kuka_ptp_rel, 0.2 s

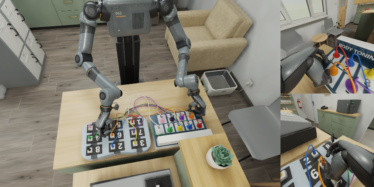R joints 28 27 -34 83 0 -69 115, 705 -208 98, 44 33 -83, 48 -87 -9, 10, tips 17 28 108, 26 65 109, 6 44 75, -13 40 67. L joints 19 35 -24 89 7 -65 100, 669 319 82, 37 -31 -88, -52 -85 8, 8, tips 17 -29 107, 26 -64 109, 6 -44 75, -13 -40 66. Torso joints 768. Base. Camera 1006 -110 945, -53 12 -84, 18 98 3

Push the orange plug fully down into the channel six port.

R: PTP_REL {A1 -0.29, A2 1.68, A3 1.76, A4 4.70, A5 1.77, A6 -3.63, A7 -1.88}
R: GRIP(9.3)
L: PTP_REL {A1 -0.56, A2 1.92, A3 2.03, A4 4.23, A5 2.26, A6 -3.28, A7 -1.47}
L: GRIP(9.4)
L: SET_thumb({thumb_x 0.3, thumb_y 0.9, thumb_z 1.1})
SET_torso({t1 1.0})
